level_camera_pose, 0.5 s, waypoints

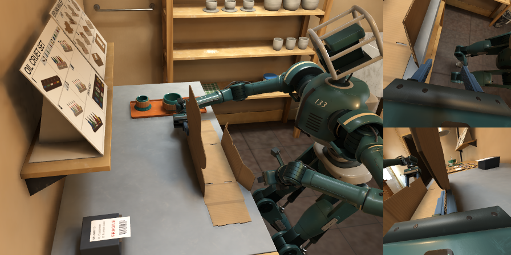R 12 802 1168, 17 0 -99, -99 1 -17, 2. L 312 826 914, -11 73 68, 98 -1 17, 70. Base. Camera 1728, 2 55 83, 100 -3 0
R503700542517500401401501483002 L578707479489573568598499517070 B500500500

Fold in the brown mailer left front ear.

R503701542517501401401500484000 L559710475488571570598499517070
